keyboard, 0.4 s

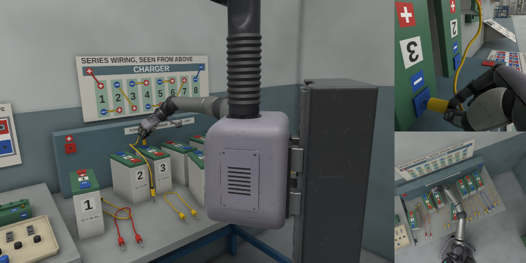R -248 291 1191, -44 79 42, -70 -1 -71, 0, tips 11 30 104, 14 45 105, 6 36 59, -8 34 52. Base. Camera 503, -1 22 97, 100 4 0

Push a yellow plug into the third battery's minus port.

> f7 w1 middle 0 0 -3 ring 0 0 -3
